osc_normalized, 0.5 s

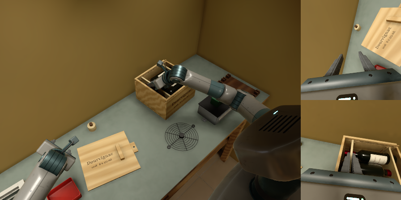R 769 -299 148, 71 5 -71, 7 -100 0, 8. L 703 268 184, 68 -18 -71, -71 -37 -60, 63. Base. Camera 84 285 989, 52 -44 -73, -66 -75 -2

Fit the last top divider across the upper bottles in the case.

[-0.005, -0.002, -0.058, 0.000, 0.000, 0.000, 1.00, 0.000, 0.000, 0.000, 0.000, 0.000, 0.000, 0.01, 0.000, 0.000, 0.000]
